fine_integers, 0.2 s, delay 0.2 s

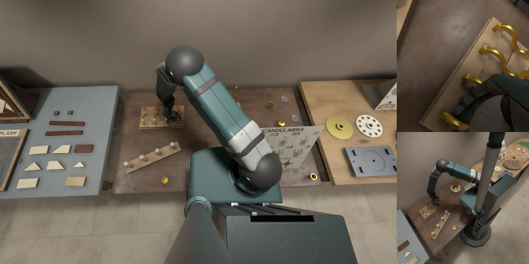R 414 300 56, -7 -60 -80, 9 79 -60, 21, tips 15 28 124, 23 65 125, 7 64 125. Base. Head 0 69. Camera -4 173 898, 36 0 -93, 0 -100 0
41446,30015,5565,-1753,-29358,9857,2145,1483,2817,12430,2338,6528,12509,659,6396,12501,0,0,0,-4,11998

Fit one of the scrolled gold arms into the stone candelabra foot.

41438,30002,5568,-1755,-29362,9861,975,1490,3420,12434,2341,5906,12517,660,5606,12523,-2,0,0,-4,11980
